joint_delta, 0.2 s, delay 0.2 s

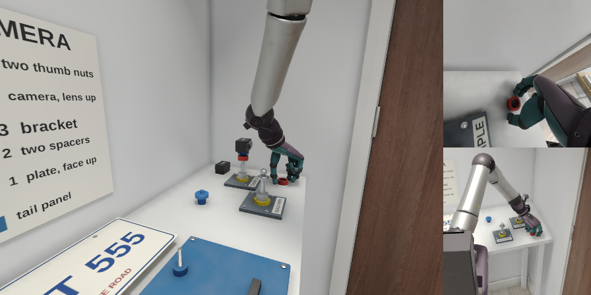R joints 20 60 -15 89 -38 41 124, 438 -352 17, 0 0 -100, -51 -86 0, 46, tips 15 16 124, 24 77 125, 6 78 125, -10 40 65, -21 39 59. Torso joints 770. Base. Camera 241 272 259, 56 -80 -22, -82 -58 1

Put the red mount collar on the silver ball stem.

R500501500499500500500491t500504500i499495500m500496500r500500500l500500500
